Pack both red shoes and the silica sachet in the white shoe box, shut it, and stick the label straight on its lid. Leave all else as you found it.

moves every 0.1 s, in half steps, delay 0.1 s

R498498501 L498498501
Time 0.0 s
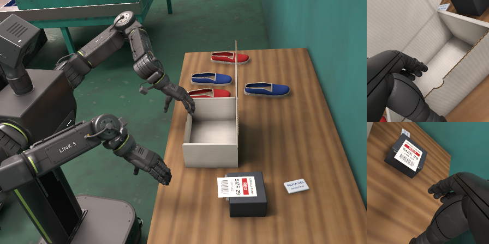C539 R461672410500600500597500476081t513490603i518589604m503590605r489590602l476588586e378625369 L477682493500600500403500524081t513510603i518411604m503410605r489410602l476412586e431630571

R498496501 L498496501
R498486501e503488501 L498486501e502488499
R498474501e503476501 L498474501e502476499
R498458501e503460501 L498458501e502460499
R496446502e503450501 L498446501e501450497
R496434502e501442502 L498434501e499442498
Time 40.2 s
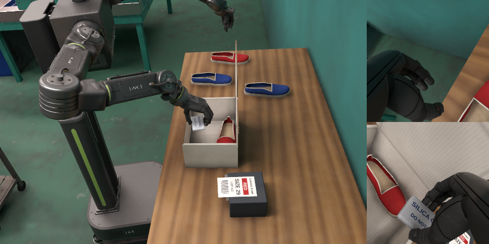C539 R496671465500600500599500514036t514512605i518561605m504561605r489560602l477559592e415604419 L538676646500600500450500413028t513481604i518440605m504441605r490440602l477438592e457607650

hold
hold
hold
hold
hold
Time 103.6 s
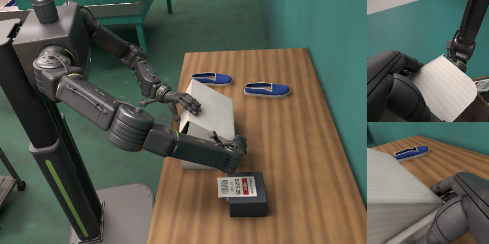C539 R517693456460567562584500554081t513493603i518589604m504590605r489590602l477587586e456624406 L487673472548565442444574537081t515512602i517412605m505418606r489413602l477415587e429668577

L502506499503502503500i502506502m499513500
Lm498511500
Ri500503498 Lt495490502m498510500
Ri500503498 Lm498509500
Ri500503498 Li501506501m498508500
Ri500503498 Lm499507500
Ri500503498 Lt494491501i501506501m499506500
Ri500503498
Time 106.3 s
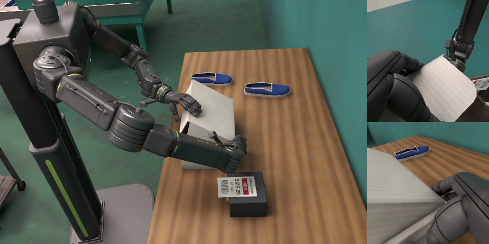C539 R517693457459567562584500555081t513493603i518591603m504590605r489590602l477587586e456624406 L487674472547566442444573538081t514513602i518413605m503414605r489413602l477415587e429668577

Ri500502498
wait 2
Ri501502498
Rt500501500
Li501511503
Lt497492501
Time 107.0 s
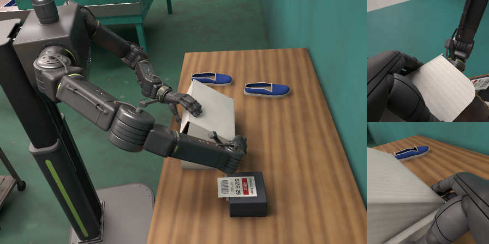C539 R517693456459567562584500554081t513493603i518591603m504590605r489590602l477587586e456624405 L487674472547566442444573538081t513511602i518413605m503414605r489413602l477415587e429668577

hold
hold
Rt501500500 Lt497492501
hold
Li501513503
hold
hold
hold
hold
hold
hold
hold
hold
Li500513503
Ri501502499
hold
Lt497492501
Li501514503
hold
Ri500502499
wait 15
Ri501501499
hold
hold
Ri500502499
Lt497491502
hold
hold
Lt497492501
hold
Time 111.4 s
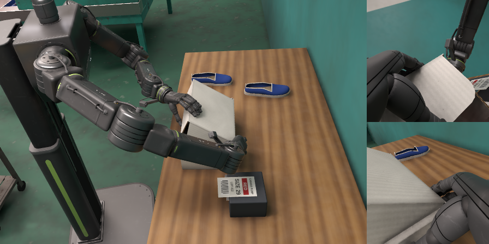C539 R517693457459567562584500555081t513493603i518590604m504590605r489590602l477587586e456624405 L487674472547567442444573538081t514510603i518414605m503414605r489413602l477415587e429668577

Lt496493500
Ri501502498
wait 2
Lt496493501
hold
Ri500503498
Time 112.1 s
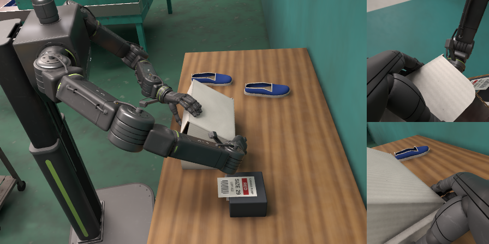C539 R517693456459567562584500554081t513493603i518590604m504590605r489590602l477587586e456624405 L487674471547566442444573538081t514511602i518414605m503414605r489413602l477415587e429668577

Ri500503498
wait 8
Rt501500500
hold
hold
hold
hold
hold
Li500513502
hold
hold
Rt502500500
Ri501502498
hold
Li500512503
hold
hold
hold
L501500502
hold
Ri500503498
Ri500503498 Li501512502
Ri500503498
Rt501500500 Li501511502
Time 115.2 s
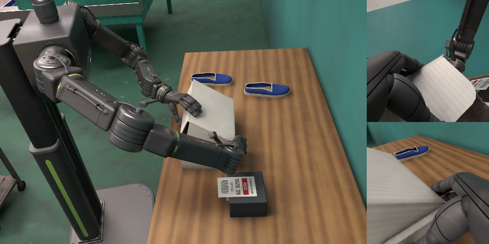C539 R517693456459567562584500555081t514493603i518591604m504590605r489590602l477587586e456624406 L487674471547567442444573538081t514511602i517415606m503414605r489413602l477415587e429667577

hold
Li501510502
hold
hold
Li500511502
Lt495492501
Li500512502
hold
Ri500502498
hold
hold
hold
hold
hold
Ri501503498
Ri501503498
Ri501503498
hold
hold
hold
hold
hold
Ri500502498
Rt500501500
hold
hold
hold
hold
Rt501500500
hold
hold
Ri501503498
Ri501503498
hold
hold
hold
hold
hold
hold
hold
Ri500502498
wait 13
Ri501503498
hold
Li501512503
hold
hold
hold
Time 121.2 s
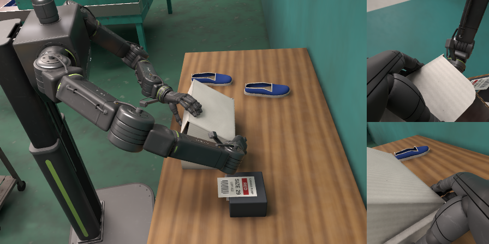C539 R517693457460567562584500554081t513493602i518591604m504590605r489590602l477587586e456624405 L487674472547567442443573538081t513511602i518415606m503414605r489413602l477415587e429667577

hold
hold
Rt500501500
Ri500502498
Li500512502
hold
Li500511502
hold
Ri500503498 Li501510502
Ri500503498
hold
Li500511502
hold
Ri501503498 Li500512502
Ri501503498
Ri501503498
hold
Ri500503498
Ri500503498
Ri500503498
Ri501502498
Rt501500500
hold
Ri500503498
Ri500503498
Ri500503498
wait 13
Ri501502498
hold
hold
hold
hold
hold
hold
Ri500503498
Ri500503498
Ri500503498
Ri500503498
Ri500503498
hold
hold
Ri501503498
Ri501503498
Ri501503498
hold
Ri500503498 Li501512502
Ri500503498 Lt496492501
Ri500503498
Ri500503498 Li501512503
Ri501503498
Ri501503498
Rt500501500i501503498
Ri500502498
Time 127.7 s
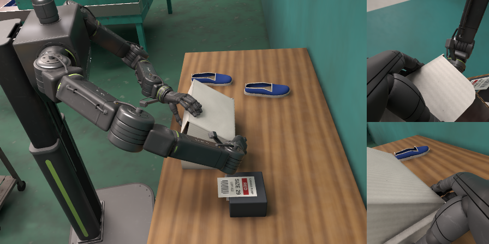C539 R517693457460567562584500554081t513493602i518591604m504590605r489590602l477587586e456624405 L487674472547567442444573538081t513511602i518415605m503414605r489413602l477415587e429667577

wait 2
Li500512502
hold
Li500511502
Rt500500501i501503498
hold
Li500512502
hold
Ri500503498 Lt497491502i500513503
R496498502500498500500i500503498 Lt497494501i501509502m500497500r500497500l500497498
R496500500i500503498 L500500500
R493500499500496500500 L504504498501500502500
R492500497502494499500t500499500 L509508496502498504500
R492500497t500497500 L515512493503496507500i500509502l499498499
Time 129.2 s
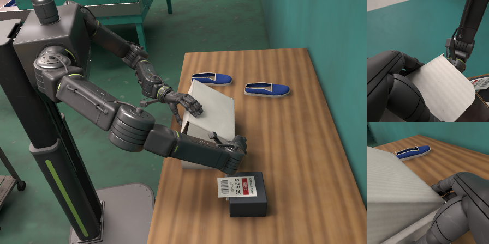C539 R517693456458567561583500556081t513493603i517592603m504590605r489590602l477587586e456624406 L488674471547567442443573538081t513511602i518415605m503411605r489410602l477414587e430667577

R493500499502494499500t500497500i501501499 L518516492506496508500
R495500498i501500499 L519516493509494511500
R496500500500498500500t500499500i501499500 L517514494511492515500i499509502
Ri502498500 L517514494515492517500
Ri503497501 L517514494515494517500t499495501
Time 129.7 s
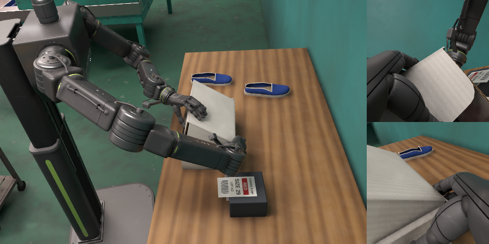C539 R516693456458567561582500557081t513490603i516594602m504590605r489590602l477587586e456625406 L490676470545573449436566539081t511511602i518416606m503411605r489410602l476412586e434665574

Ri503496501 L515512495511496515500i499509501
Ri503495501 L512512497508498512500
Ri503495502 Li499508501
Ri503495501 L503506501503500505500t500495500i499506501
Li499506501
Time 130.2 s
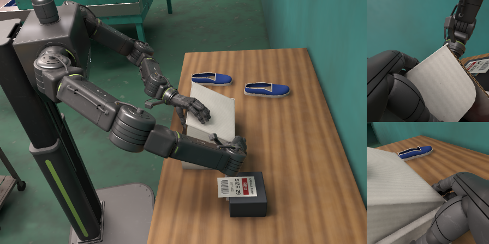C539 R517693456457567561582500557081t513490603i518593603m504590605r489590602l477587586e456624406 L492678470541579454431560541081t512509602i518420606m503411605r489410602l476412586e437662572

Ri502495501
Ri502495501 Lt499497501
Lt499498501i499505501
hold
Li499503501
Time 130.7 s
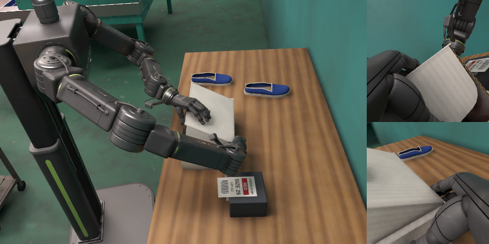C539 R517693456457567561582500557081t513490603i519591604m504590605r489590602l477587586e456624406 L492678470540579454430559541080t513510602i517422607m503411605r489410602l476412586e437662572

Li499501500
hold
Li500500499
Li500499499
Ri501497500 Lt498497500i500500501
Ri500497500 Li500502501
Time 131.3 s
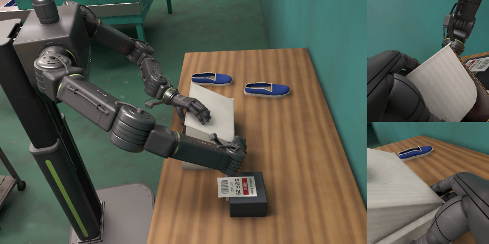C539 R517693456457567561582500557081t513490603i519590604m504590605r489590602l477587586e456624406 L492679470540580455430559541080t513508603i517420606m503411605r489410602l476412586e437662572

Li501494499
Li501492497
Li501489497
Ri501498500 Li501493498
hold
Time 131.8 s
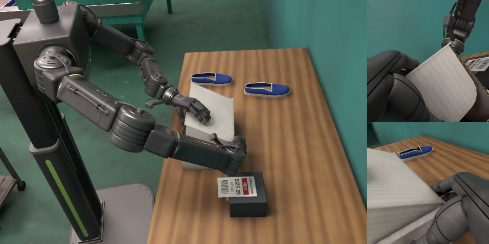C539 R517693456457567561582500558081t513490603i518590604m504590605r489590602l477587586e456624406 L492679470540580455430558541081t513508603i518412605m503411605r489410602l476412586e437662572

hold
hold
hold
Ri500498500
hold
Ri500499500
hold
Ri501499500
Ri501499500
Ri501499500
Ri501499500
Ri501499500
Ri501499500
Ri501499500
hold
hold
hold
Ri500499500
hold
hold
hold
hold
Ri501500499
hold
hold
hold
hold
hold
Ri501499500
Ri501499500
Ri501499500
Ri501499500
hold
hold
Lt499498500
Ri500499500
Ri500499500
Ri500499500
hold
Ri501499500
Ri501499500
Ri501499500
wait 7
Ri500499500
hold
L502500499502500504500
L502502499504498509500
Ri501499500 L503506497513496518500
Ri501499500 L502510495518496525500
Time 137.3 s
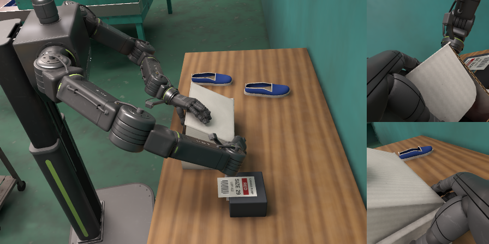C539 R517693456457567561582500558081t513490603i517591603m504590605r489590602l477587586e456624406 L492679470537583457427554542081t513508602i518411604m503411605r489410602l476412586e439660571

Ri501499500 L502512495523494531500t499498501
Ri501499500 L500514496524492533500e540452468
L494512496525494535500e537454465
L490516498526496537500e533458467
L484518499525500539500i499502501m500501501e527462468
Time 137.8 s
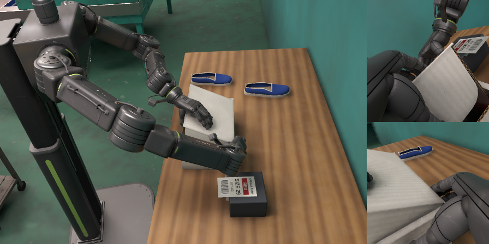C539 R517693456457567561582500558081t513490603i518591603m504590605r489590602l477587586e456624406 L492682469519594473416530545081t513509603i518409604m503409604r489410602l476412586e446652566

L481520498523504540500i499503501
L479520498521506541500m500503501
L479518497520508539500i500503501m501504502
Ri501500499 L479514498515506533500i500502501m502505502
L482508499512506525500t499500500i501500500m502507502e515474480
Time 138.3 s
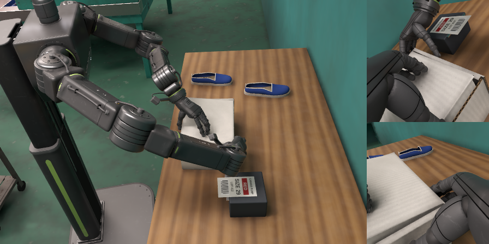C539 R517694456457567561582500558081t513490603i518589604m504590605r489590602l477587586e456624406 L488686469493599487413500550081t512507603i517412605m503406605r489410602l476412586e450646560

Lt500503500i500499500m501508502e512478488
Lt500504500
Ri500502498 L496502502t501503500m500507501
Ri500503498
L496502502
Ri500503498
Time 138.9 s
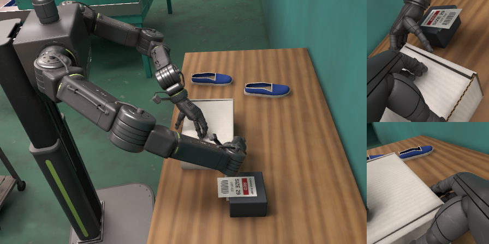C539 R516694456457567561582500558081t513490603i518590604m504590605r489590602l477587586e456624406 L486686469487599489414494551081t513511603i517411604m504411605r489410602l476412586e451643559

R498494501t500510502i500501500m500495500r500495500l500496502 L496496502
R501486502t500516501i500499500m500489500r500490500l500491504 L496482502e513474499
R508470498t500516501m500488500r500489500l500490505 L501466511e519458509
R516452497t500501500m500488500r500489500l500488502 L512450530503502501500m500498500
R523438492497502497500t501505501i500493502m500499500r500497500l500498501 L522448558504504500500m500496499
R526438486494506492500t501507500i500492502l500505498 L537456591508508498500
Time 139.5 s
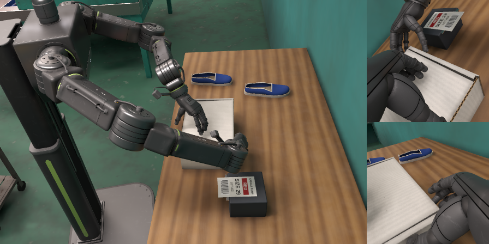C539 R519688455457567561582500558067t513502605i518587604m504575605r489576603l477572592e456621405 L488680472486599491415493552081t513511603i517411604m504413606r489410602l476412586e454637562

R528448474489510485500t500512500i500489502m500501500r500499500l500504499 L546466613510510498500m500497499
R529466458483516477500t500499500i500499500r500499500l500498500 L553470625511512499500
R530482445478522471500t500501500i500496499m500492500r500494500l500493500 L555474629511512499500
R530494436473528464500t500504500i500492499m500488500r500489500l500491500 L555474629511514499500
R530502431471530461500t500509500i500490500m500488500r500489500l500492499 L553474630511514499500e485468573
